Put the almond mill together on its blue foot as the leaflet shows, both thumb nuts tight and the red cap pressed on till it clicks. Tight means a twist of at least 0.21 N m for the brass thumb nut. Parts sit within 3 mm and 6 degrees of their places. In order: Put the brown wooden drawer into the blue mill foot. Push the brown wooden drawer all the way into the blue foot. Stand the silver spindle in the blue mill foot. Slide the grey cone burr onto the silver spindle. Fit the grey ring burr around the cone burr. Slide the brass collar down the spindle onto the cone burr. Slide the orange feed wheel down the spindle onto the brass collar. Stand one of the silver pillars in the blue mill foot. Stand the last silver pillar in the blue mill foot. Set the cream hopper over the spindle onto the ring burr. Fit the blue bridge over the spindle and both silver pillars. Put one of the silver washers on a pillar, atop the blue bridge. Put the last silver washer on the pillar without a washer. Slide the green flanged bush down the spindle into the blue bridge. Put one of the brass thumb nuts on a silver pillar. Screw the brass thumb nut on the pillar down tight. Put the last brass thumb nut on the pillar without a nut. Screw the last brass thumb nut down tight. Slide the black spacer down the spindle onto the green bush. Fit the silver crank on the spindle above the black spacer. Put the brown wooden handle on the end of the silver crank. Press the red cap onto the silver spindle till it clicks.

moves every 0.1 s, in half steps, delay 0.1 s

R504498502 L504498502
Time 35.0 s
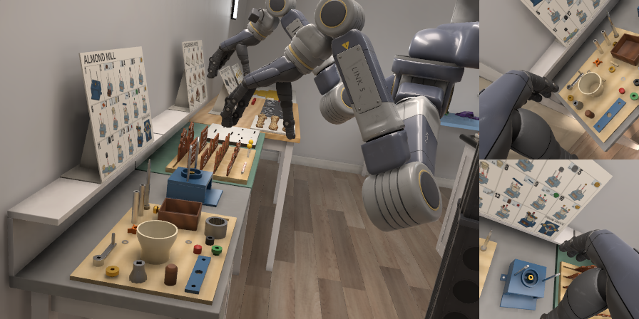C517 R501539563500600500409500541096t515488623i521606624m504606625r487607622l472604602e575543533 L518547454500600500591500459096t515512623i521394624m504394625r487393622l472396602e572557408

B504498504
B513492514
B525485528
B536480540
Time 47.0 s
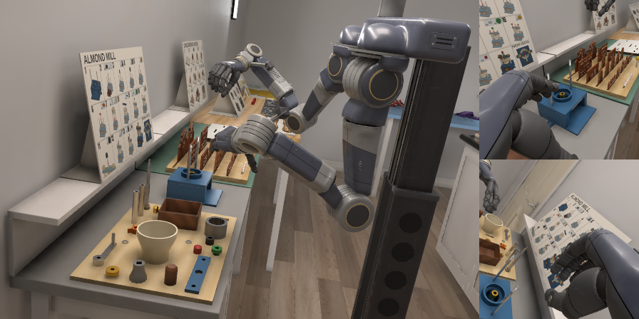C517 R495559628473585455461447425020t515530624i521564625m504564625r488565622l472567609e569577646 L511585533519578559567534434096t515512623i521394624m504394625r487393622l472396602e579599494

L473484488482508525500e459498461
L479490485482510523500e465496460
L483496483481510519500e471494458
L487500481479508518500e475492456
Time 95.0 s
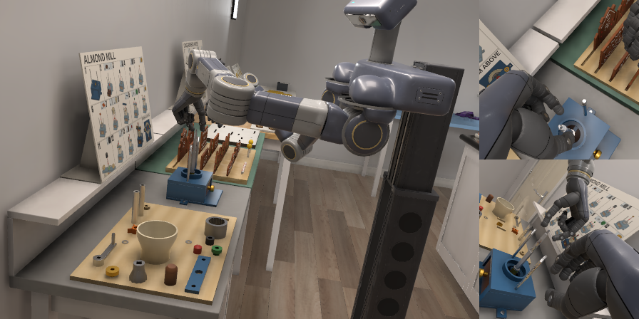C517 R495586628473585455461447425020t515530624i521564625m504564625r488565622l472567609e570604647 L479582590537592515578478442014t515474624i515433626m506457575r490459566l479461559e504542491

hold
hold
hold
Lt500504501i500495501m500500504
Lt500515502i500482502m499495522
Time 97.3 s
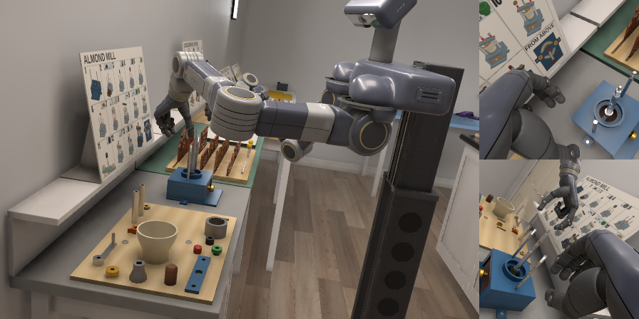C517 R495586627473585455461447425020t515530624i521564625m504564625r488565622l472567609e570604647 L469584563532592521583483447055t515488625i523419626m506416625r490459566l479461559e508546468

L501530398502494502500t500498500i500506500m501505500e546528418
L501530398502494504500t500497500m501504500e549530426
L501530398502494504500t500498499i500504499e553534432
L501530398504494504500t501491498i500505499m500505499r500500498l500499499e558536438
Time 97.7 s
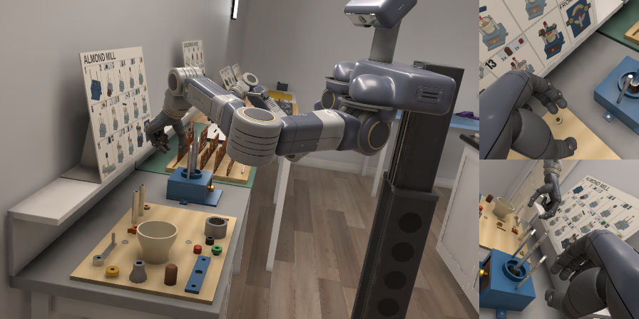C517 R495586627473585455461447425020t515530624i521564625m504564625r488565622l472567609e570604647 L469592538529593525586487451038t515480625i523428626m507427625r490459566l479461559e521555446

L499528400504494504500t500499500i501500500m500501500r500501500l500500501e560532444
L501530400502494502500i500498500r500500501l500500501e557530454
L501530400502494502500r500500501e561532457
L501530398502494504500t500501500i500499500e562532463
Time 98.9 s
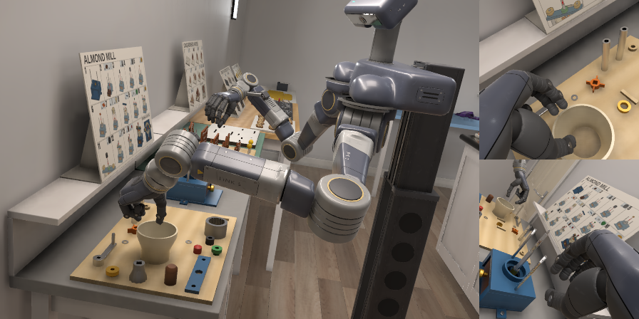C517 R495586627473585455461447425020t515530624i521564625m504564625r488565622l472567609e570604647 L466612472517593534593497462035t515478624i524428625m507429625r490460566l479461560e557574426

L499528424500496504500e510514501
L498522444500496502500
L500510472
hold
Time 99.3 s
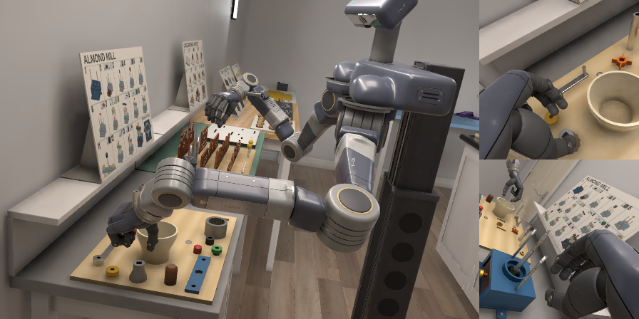C517 R495586627473585455461447425020t515530624i521564625m504564625r488565622l472567609e570604647 L465618456514592536594499466035t515478624i524428625m507429625r490460566l479461560e559576426

L502498500
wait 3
L502498502
hold
L502498504
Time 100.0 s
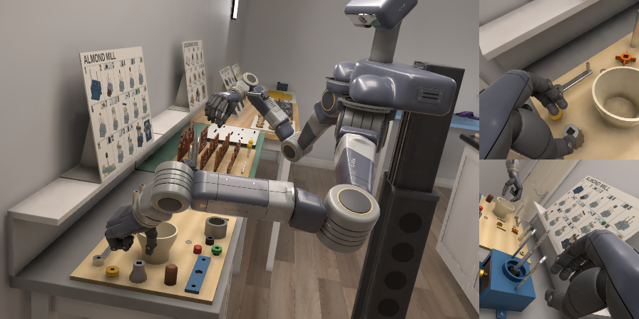C517 R495586627473585455461447425020t515530624i521564625m504564625r488565622l472567609e570604647 L465618456514592535594499466035t515478624i524428625m507429625r490460566l479461560e559576426

L500498504
hold
L502498502
hold
hold
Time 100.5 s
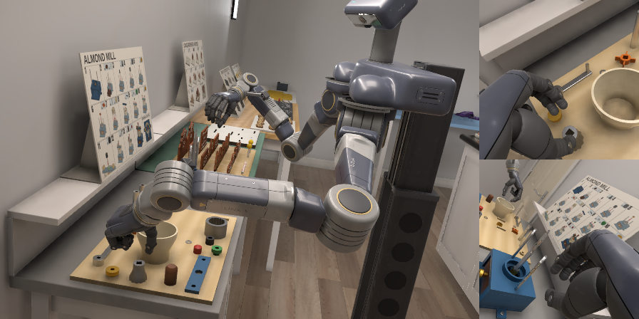C517 R495586627473585455461447425020t515530624i521564625m504564625r488565622l472567609e570604647 L465618457514592535594499466035t515478624i524428625m507429625r490460566l479461560e559576426

L506512500500498502500
L508530499500496502500
L508536497500496502500
L504532500
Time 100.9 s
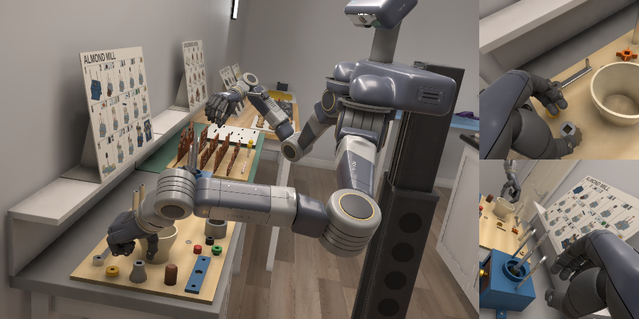C517 R495586627473585455461447425020t515530624i521564625m504564625r488565622l472567609e570604647 L466623456512593536595500468035t515478624i524428625m507429625r490460566l479461560e561580427

L502528500
L502524502
L502514502
hold
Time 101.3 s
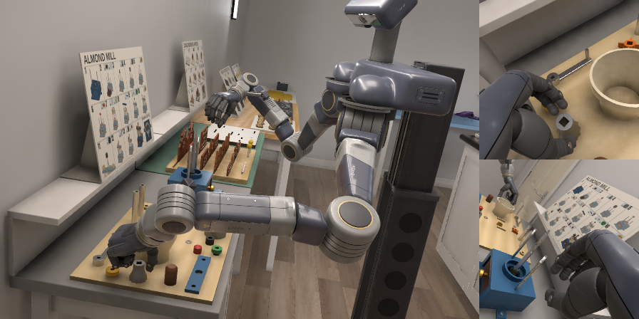C517 R495586627473585455461447425020t515530624i521564625m504564625r488565622l472567609e570604647 L466628457512593536595500468035t515478624i524428625m507429625r490460566l479461560e561583429

L502500500
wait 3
Lt500495500i500505500m500505500
hold
Lt500495500i500505500m500505500
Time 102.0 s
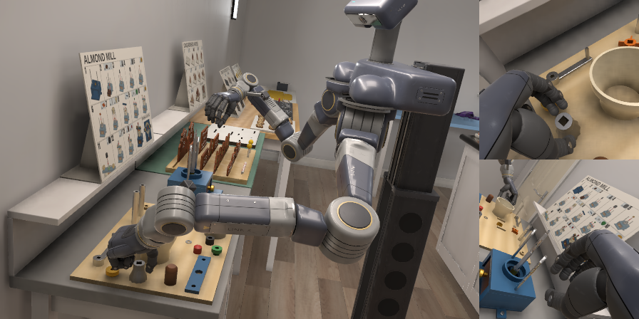C517 R495586627473585455461447425020t515530624i521564625m504564625r488565622l472567609e570604647 L466628456512593536595500468030t515476624i524431625m507431625r490460566l479461560e561583429

Lt500496500i500505500m500505500
Lt500496500i500505500m500505500
Lt500496500i500505500m500505500
Lt500501500i500505500
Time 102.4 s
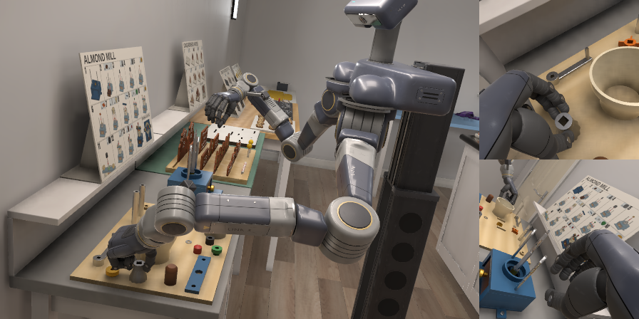C517 R495586627473585455461447425020t515530624i521564625m504564625r488565622l472567609e570604647 L466628456512593536595500468020t515471625i524436626m507437626r490460566l479461560e561583429

Lt500497499i499502499m499502499
Lt501492498i499502499m499503498r500500498l500500498
Lt501486496i499503498m500504497r500500497l501500497
Lt501488497i499504499m500504498r500500497
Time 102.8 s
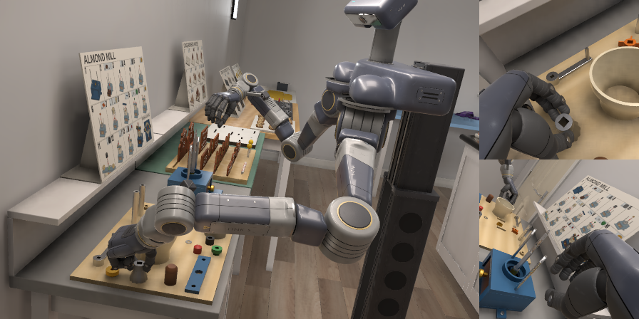C517 R495586627473585455461447425020t515530624i521564625m504564625r488565622l472567609e570604647 L466628456512593536595500468018t515471624i524438625m506438625r490460565l478461559e561583429

Li499505498m500505498r500500497l501499497
Lm500506498r500500497
Lr500500497l500500498
Lr500500497l500500498
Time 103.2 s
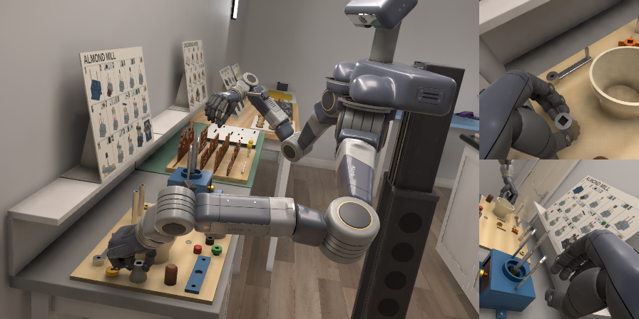C517 R495586627473585455461447425020t515530624i521564625m504564625r488565622l472567609e570604647 L466628456512593536595500468017t515470624i523438625m506438625r490460561l479460555e561583429

L502488500e498488494
L502464500t500489497r500499497l500499498e497476490
L502442500e497470488
L502428502500498500500
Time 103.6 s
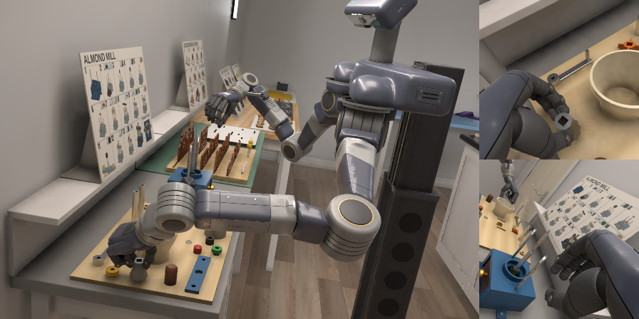C517 R495586627473585455461447425020t515530624i521564625m504564625r488565622l472567609e570604647 L466623456512593536595500468017t515470624i523438625m507438625r490459558l479460553e561579427

L503426514500496500500r499499499l500499499
L507434538500494500500
L509444564500492500500e501472490
L510452583500492500500r500499499l500499499e495472492
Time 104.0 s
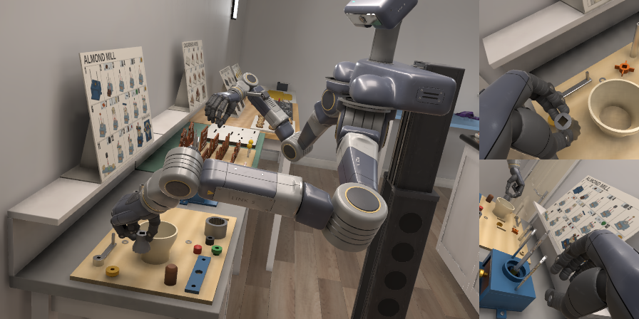C517 R495586627473585455461447425020t515530624i521564625m504564625r488565622l472567609e570604647 L466610460511593536596500471017t515470624i523438625m507438625r490458557l478459552e562574425

L511460595500494500500e486478497
L511464599500494500500e480474497
L511466599500494500500e472472500
L511466599502494500500e462472505
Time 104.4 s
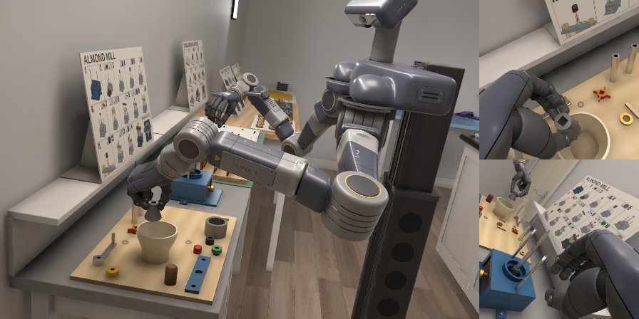C517 R495586627473585455461447425020t515530624i521564625m504564625r488565622l472567609e570604647 L468601480509593536597500476017t515470624i523438625m507438625r490458556l478458551e560568424

L511466599502492500500e456470507
L513466599500492500500e449468512
L513466599500494500500e441466518
L511464599502492500500e436462525
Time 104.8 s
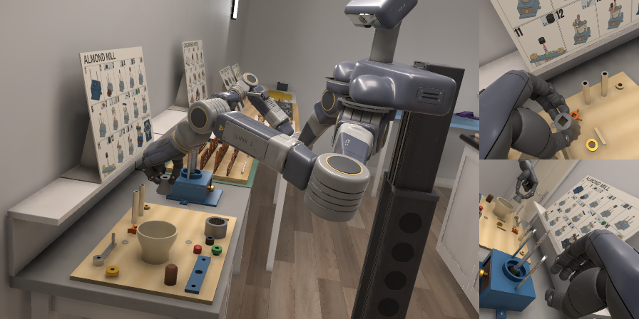C517 R495586627473585455461447425020t515530624i521564625m504564625r488565622l472567609e570604647 L471593505507593536598500481017t515470624i523438625m507438625r490458556l478458551e547559427

L511464599502492500500e427460537
L511466599500492502500e425462544
L511466599500492502500e422464554
L511466597500492500500e424464562
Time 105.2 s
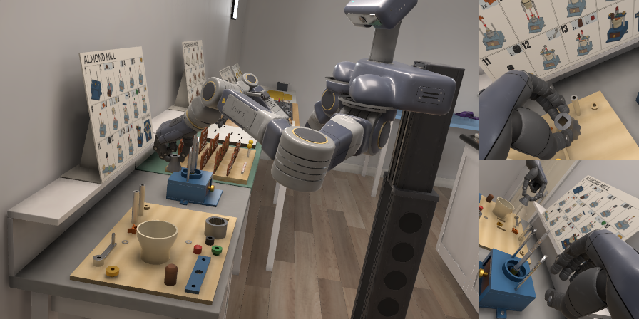C517 R495586627473585455461447425020t515530624i521564625m504564625r488565622l472567609e570604647 L473586527504593537599501487017t515470624i523438625m507438625r490458556l478458551e531551436

L511466597502494500500e427464573
L511464597502494500500e433462577
L513464597500492500500e438460585
L513466597500492500500e445460594
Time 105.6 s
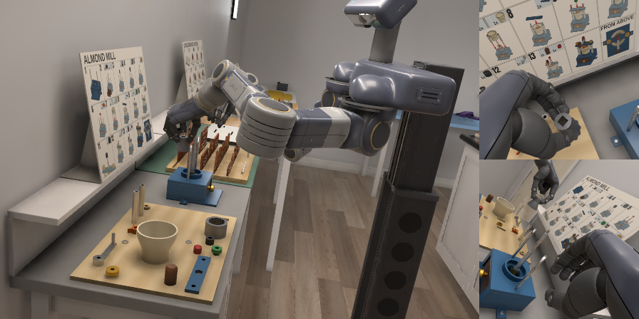C517 R495586627473585455461447425020t515530624i521564625m504564625r488565622l472567609e570604647 L475579549502593538600500492017t515470624i523438625m507438625r490458556l478458551e516542453

L513466599500494500500
L511468597500494502500
L511472597500494502500e469474602
L513484595500492500500e477478604
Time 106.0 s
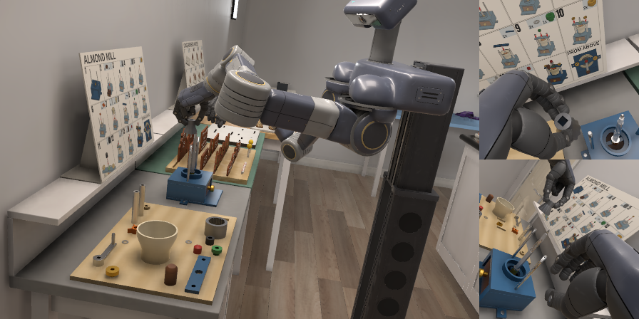C517 R495586628473585455461447425020t515530624i521564625m504564625r488565622l472567609e570604647 L477572571500593537600501498017t515470624i523438625m507438625r490458556l478458551e507535476

L512496583502492500500e485492593
L508514558e491506565
L504520528500498502500e496506532
L503512508
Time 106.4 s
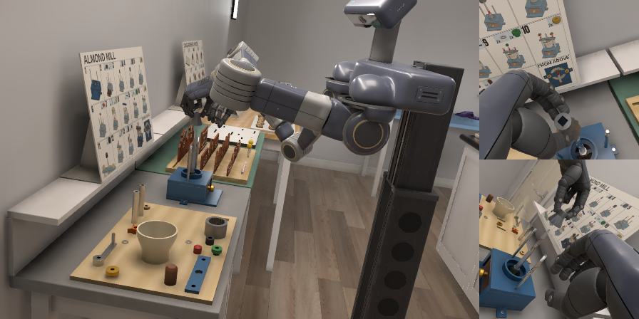C517 R495586628473585455461447425020t515530624i521564625m504564625r488565622l472567609e570604647 L479573588499593537600500502017t515470624i523438625m507438625r490458556l478458551e505534490

hold
hold
hold
hold
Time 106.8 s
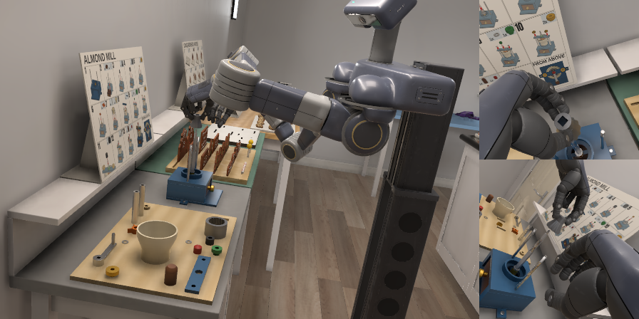C517 R495586628473585455461447425020t515530624i521564625m504564625r488565622l472567609e570604647 L479574588498593537600501502017t515470624i523438625m507438625r490458556l478458551e505534491

hold
L502498496
L501498492
L503498492
hold
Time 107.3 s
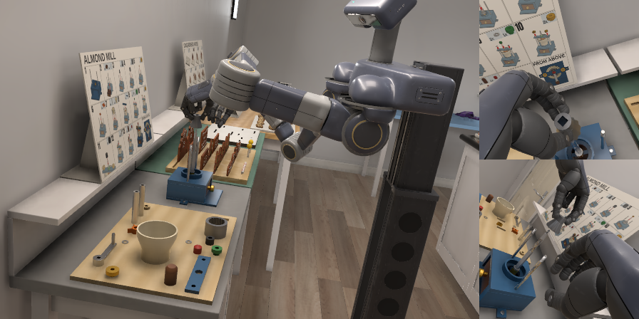C517 R495586628473585455461447425020t515530624i521564625m504564625r488565622l472567609e570604647 L479574588498593537600501502017t515470624i523438625m507438625r490458556l478458551e505535490

hold
hold
L504502500496496498500
L504506500494494496500t502489497i500505499m499506498r500499500
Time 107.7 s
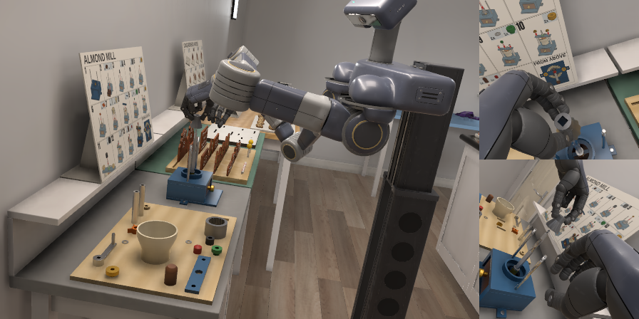C517 R495586628473585455461447425020t515530624i521564625m504564625r488565622l472567609e570604647 L479575588498593536600501503017t515470624i523438625m507438625r490458556l478458551e505534491

L502512500494496494500
L498518500495498490500
L496522498497500486500
L494522498497500486500
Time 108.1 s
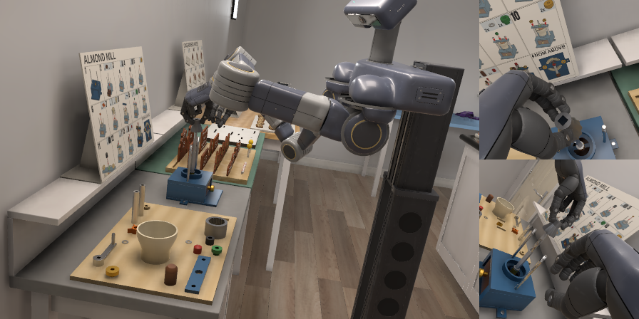C517 R495586628473585455461447425020t515530624i521564625m504564625r488565622l472567609e570604647 L479579588505595532600493505016t515469624i524438625m506439625r490457556l478458551e505536494

L494520498497500486500
L496516500497500488500
L498510500
L502506498
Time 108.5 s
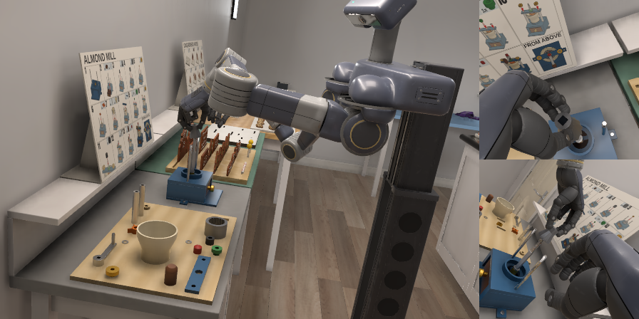C517 R495586628473585455461447425020t515530624i521564625m504564625r488565622l472567609e570604647 L478583588512594530599485505016t515469624i524438625m506439625r490457556l478458551e504539496

L504502496
L506502496
L508504495502500506500
L508506495503500514500e501492488
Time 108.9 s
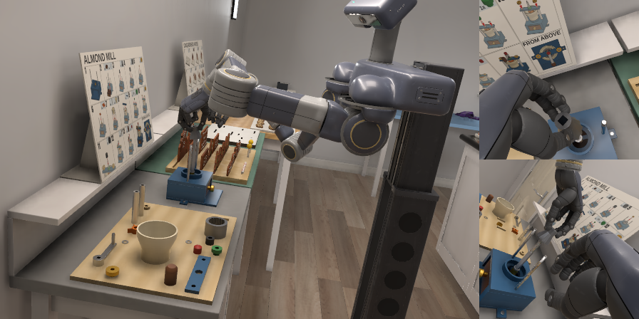C517 R495586628473585455461447425020t515530624i521564625m504564625r488565622l472567609e570604647 L479583588510594531599487505016t516469624i524438625m506439625r490457556l478458551e504539495

L510508495503500516500e501492488
L510510495503500514500
L506510496503500508500
Lt499490497
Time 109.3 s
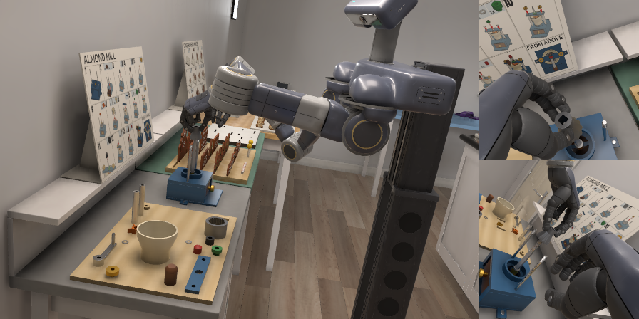C517 R495586628473585455461447425020t515530624i521564625m504564625r488565622l472567609e570604647 L479584588501594534600498505016t516469624i525438625m506439625r490457556l478458551e504538493

L502508498
hold
L504506498
L504496498
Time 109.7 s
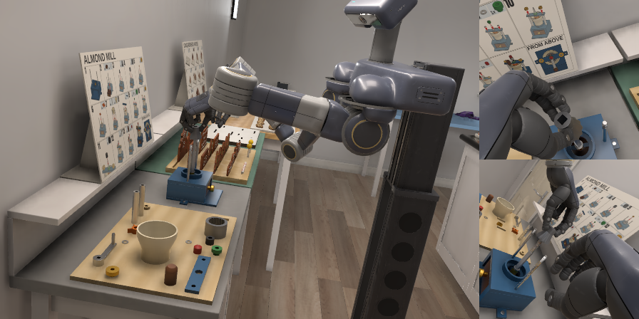C517 R495586628473585455461447425020t515530624i521564625m504564625r488565622l472567609e570604647 L479584588501594534600498505016t516469624i525438625m506439625r490457556l478458551e504538493

L502486498
L500486500
hold
hold
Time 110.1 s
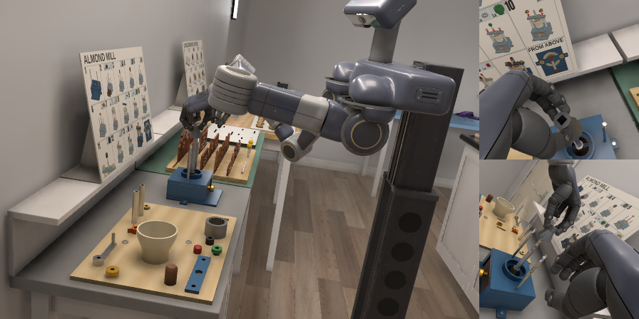C517 R495586628473585455461447425020t515530624i521564625m504564625r488565622l472567609e570604647 L479582588501594534600497505016t514469624i525438625m506439625r490457556l478458551e504537493

Li498506498
hold
hold
L504496500494496504500
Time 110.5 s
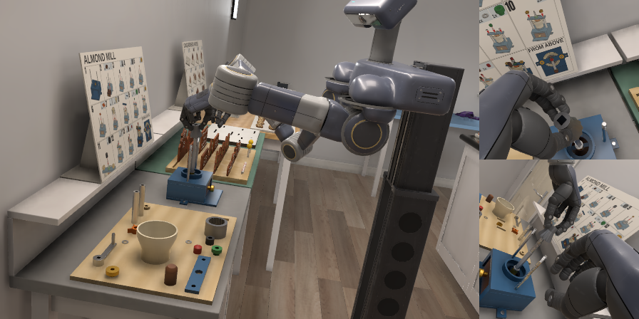C517 R495586628473585455461447425020t515530624i521564625m504564625r488565622l472567609e570604647 L479582588501594534600497505016t514469624i524438625m506439625r490457556l478458551e504537493

L506496502487494509500
L506496504483494509500
L506498504483492509500
L506496504483492509500
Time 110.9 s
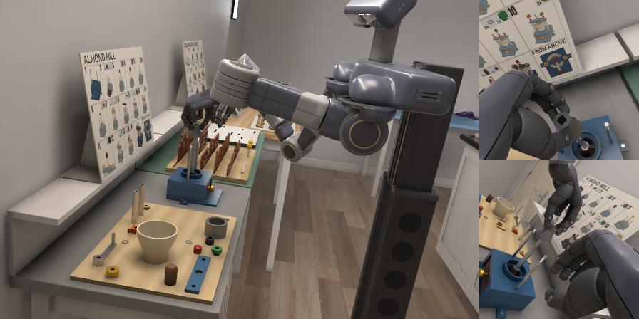C517 R495586628473585455461447425020t515530624i521564625m504564625r488565622l472567609e570604647 L480582589493597522599505510016t514469624i524438625m506439625r490457556l478458551e505534501

L506498502482494507500
L504502502484496507500
L504506502488498505500
L504506502494500502500
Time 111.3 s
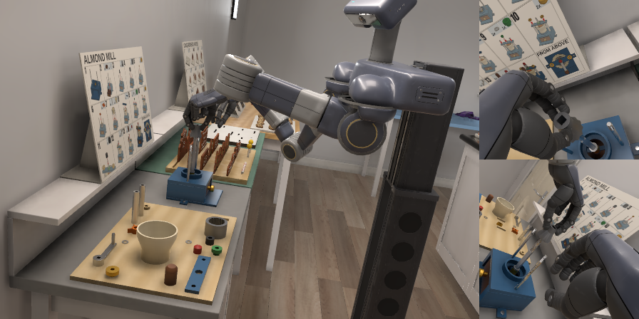C517 R495586628473585455461447425020t515530624i521564625m504564625r488565622l472567609e570604647 L480583589488599511599511512016t514469624i524438625m506439625r490457556l478458551e507533508

L502504498e502496506
L502504496
L502502494
L501502492508500497500
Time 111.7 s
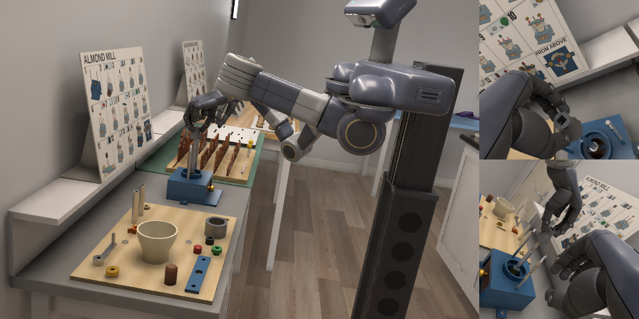C517 R495586628473585455461447425020t515530624i521564625m504564625r488565622l472567609e570604647 L480584589487599510599511512016t514469624i524438625m506439625r490457556l478458551e507532509

L499504490514500495500
L499504490516500495500
L501502492516500497500
L502500494
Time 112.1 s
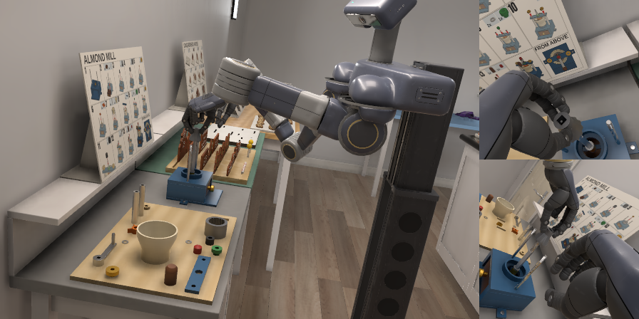C517 R495586628473585455461447425020t515530624i521564625m504564625r488565622l472567609e570604647 L480585588491597520599507513016t514469624i524438625m506439625r490457556l478458551e505535502

L502498496504500500500
hold
hold
L502508496502500500500
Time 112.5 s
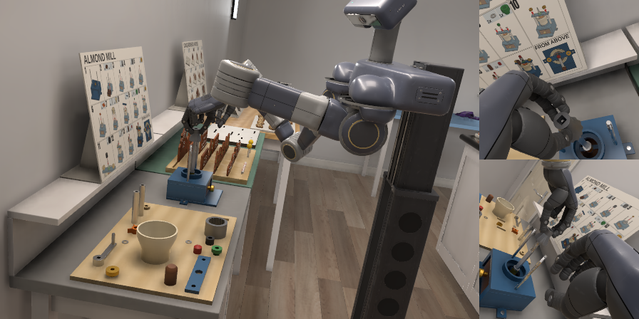C517 R495586628473585455461447425020t515530624i521564625m504564625r488565622l472567609e570604647 L480585588491597522599506513016t514469624i524438625m506439625r490457556l478458551e505535501

L502518496504500500500
L502526496e498510494
L502530496502500500500
L504526498
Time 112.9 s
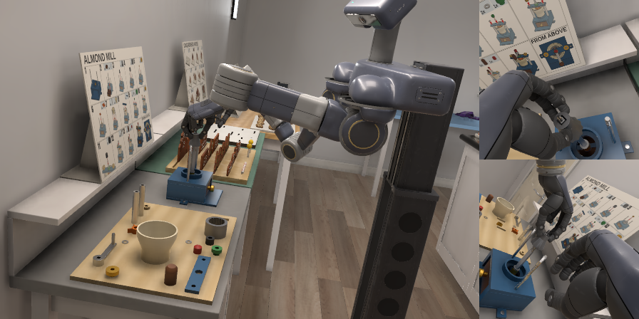C517 R495586628473585455461447425020t515530624i521564625m504564625r488565622l472567609e570604647 L480591588491597524599506513016t514469624i524438625m506439625r490457556l478458551e505538500

L504520498
L502514498
L502508498
L502504498
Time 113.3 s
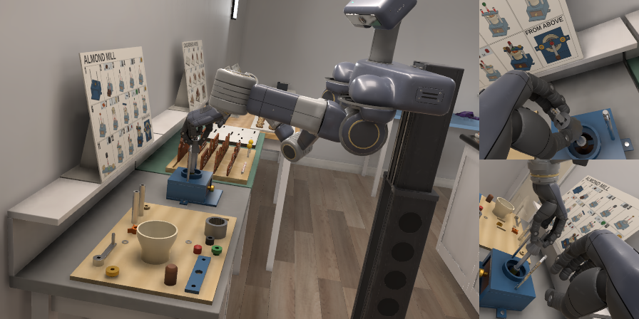C517 R495586628473585455461447425020t515530624i521564625m504564625r488565622l472567609e570604647 L480595588491597524599506513016t514469624i524438625m506439625r490457556l478458551e504540501

L502504498
L502504498
L502504496t502491498i498507498m501505498
hold
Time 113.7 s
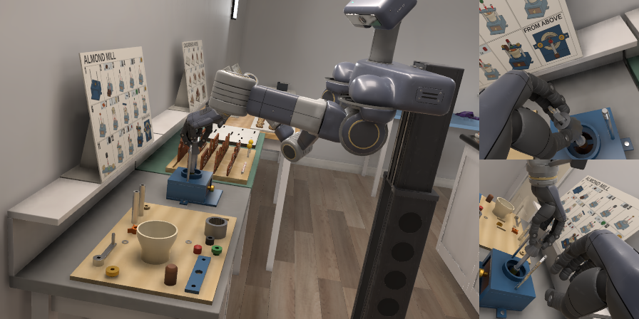C517 R495586628473585455461447425020t515530624i521564625m504564625r488565622l472567609e570604647 L480596588491597524599506513016t514469624i524438625m506439625r490457556l478458551e504541501

hold
hold
L504504498500504500500
L504508498500512500500
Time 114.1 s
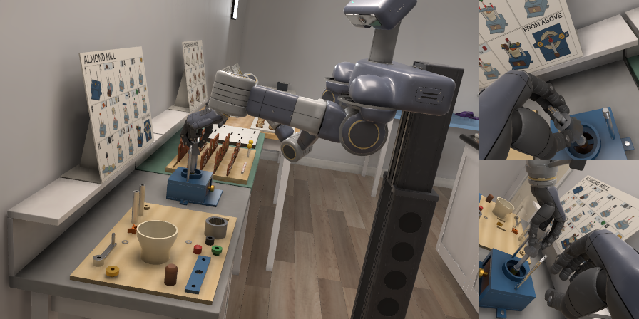C517 R495586628473585455461447425020t515530624i521564625m504564625r488565622l472567609e570604647 L480596588492597524599506512017t515470624i523438625m507439625r490457556l478458551e504541500

L502510498500522500500e498502474
L500508496500532500500e499500464
L500506496500542500500
L500504496502546500500
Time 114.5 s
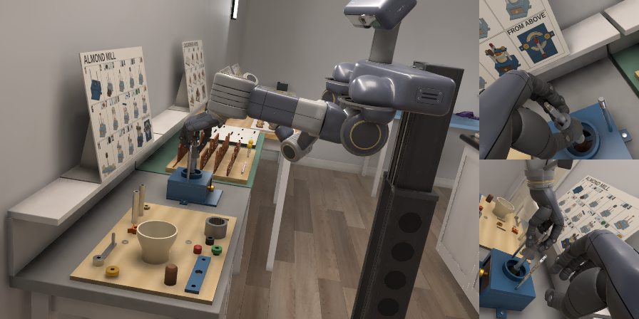C517 R495586628473585455461447425020t515530624i521564625m504564625r488565622l472567609e570604647 L480599587498597525599505489017t515470624i523438625m507439625r490457556l478458551e504542493

L500504498502546500500t501489497i499506498m500503499
L500506498502546500500e503510458
L500510498500540500500
L500516496500532500500
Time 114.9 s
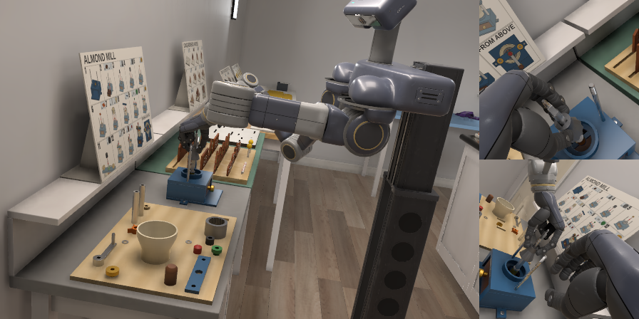C517 R495586628473585455461447425020t515530624i521564625m504564625r488565622l472567609e570604647 L480601587506597524590505456017t515470624i523438625m506439625r490457556l478458551e504545484

L500524498500518500500
L502530498
L504530498
L504526498502500500500
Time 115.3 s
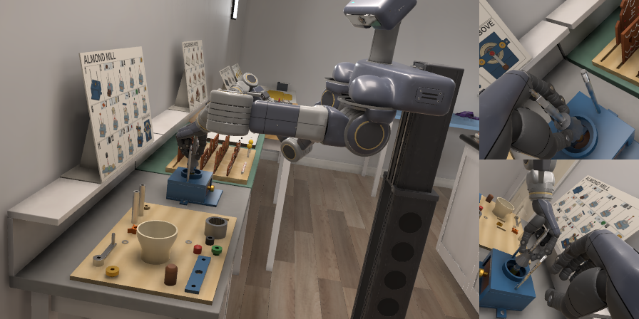C517 R495586628473585455461447425020t515530624i521564625m504564625r488565622l472567609e570604647 L479607587508597524586505449017t515470624i523438625m506439625r490457556l478458551e504549483

L502518498e498508502
L502512498
L502506498
hold
